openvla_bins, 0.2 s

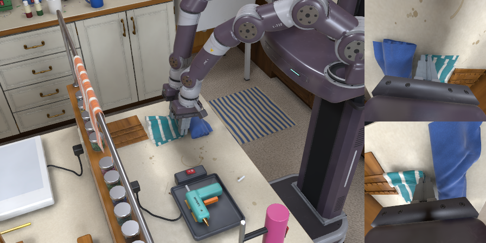R -32 -28 1515, -12 84 53, 92 -11 38, 4. L 2 31 1446, -14 79 59, -92 13 -38, 4. Base. Camera 1780, -4 -76 -64

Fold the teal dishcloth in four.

128 128 128 128 130 126 16 129 128 129 128 128 128 0 128 128 128
